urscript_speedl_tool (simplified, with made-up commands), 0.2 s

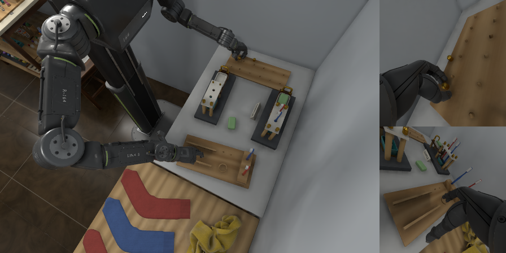R -69 857 236, 0 100 0, 99 0 12, 81, tips 13 -11 103, 20 89 104, 5 89 105, -8 34 56, -18 33 50. L 205 955 822, 0 100 0, -89 0 -45, 25, tips 12 -21 104, 20 -58 105, 5 -58 105, -8 -33 56, -18 -33 50. Base. Camera 978, -7 92 40, 100 8 0

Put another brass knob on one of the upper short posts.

right: speedl(in_tool([0.000, 0.000, 0.000, 0.00, 0.00, 0.00]), a=5)
right: rq_move(0)
right: set_thumb([0.000, 0.000, 0.000])
right: set_index([0.000, 0.000, 0.000])
right: set_middle([0.000, 0.000, 0.000])
right: set_ring([0.000, 0.000, 0.000])
right: set_little([0.000, 0.000, 0.000])
left: speedl(in_tool([0.000, 0.000, 0.000, 0.00, 0.00, 0.00]), a=5)
left: rq_move(195)
left: set_thumb([-0.001, -0.016, 0.000])
left: set_index([0.000, 0.020, 0.000])
left: set_middle([0.000, 0.020, 0.000])
left: set_ring([0.000, 0.000, 0.000])
left: set_little([0.000, 0.000, 0.000])
set_base([0.000, 0.000, 0.00])
